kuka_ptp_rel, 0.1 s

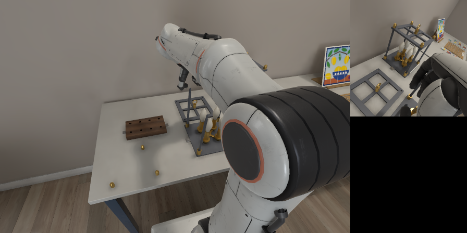R joints -2 0 100 -61 74 71, 624 -98 1097, 22 1 -98, 31 -95 6, 27, tips 23 33 155, 23 100 156, 9 62 105, -14 57 94, -31 56 84. Torso joints 424. Base. Head -14 43. Camera 21 136 1496, 71 -18 -68, -25 -97 0

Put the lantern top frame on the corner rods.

PTP_REL {A1 0.71, A2 3.90, A3 -4.49, A4 -0.97, A5 2.59, A6 0.15}
